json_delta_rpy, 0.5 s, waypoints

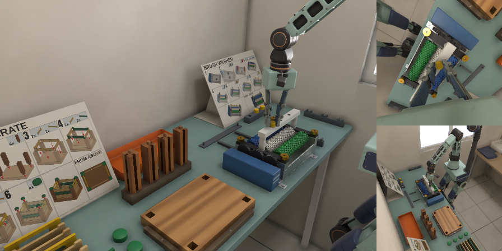R 399 122 181, 0 0 -100, 67 74 0, 22. Base. Camera -48 1045 654, 60 -66 -45, -74 -68 0

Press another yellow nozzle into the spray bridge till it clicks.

{"arm": {"position": {"x": -0.9, "y": -0.2, "z": 4.0}, "rotation": {"roll": 0.0, "pitch": 0.1, "yaw": 0.0}, "grip": 0.25}}
